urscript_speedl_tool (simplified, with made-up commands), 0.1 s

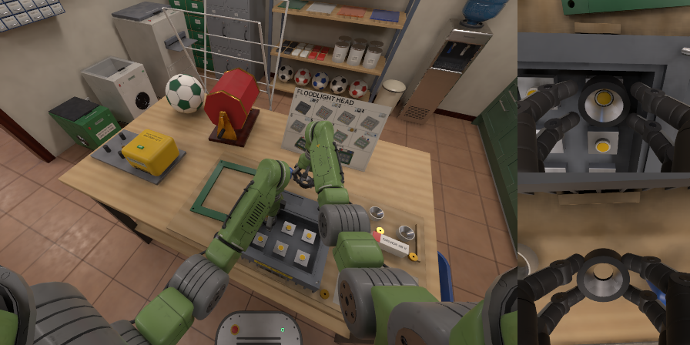R 195 705 516, 0 100 0, -91 0 42, 35, tips 19 -26 146, 18 25 146, -18 27 146, -18 -27 146. L 38 697 344, 0 100 0, 41 0 91, 51, tips 18 34 146, 18 -34 147, -18 -34 146, -18 33 146. Base. Head 0 52. Camera 789, 0 79 62, 100 0 0

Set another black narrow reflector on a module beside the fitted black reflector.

right: speedl(in_tool([0.050, -0.012, -0.050, 0.00, 0.00, 0.00]), a=5)
right: rq_move(215)
right: set_thumb([0.000, 0.000, 0.000])
right: set_index([0.000, 0.000, 0.000])
right: set_middle([0.000, 0.000, 0.000])
right: set_ring([0.000, 0.000, 0.000])
left: speedl(in_tool([-0.008, 0.003, -0.018, 0.00, 0.00, 0.00]), a=5)
left: rq_move(146)
left: set_thumb([0.000, 0.000, 0.000])
left: set_index([0.000, 0.000, 0.000])
left: set_middle([0.000, 0.000, 0.000])
left: set_ring([0.000, 0.002, 0.009])
set_base([0.000, 0.000, 0.00])
set_head([0.00, 0.00])
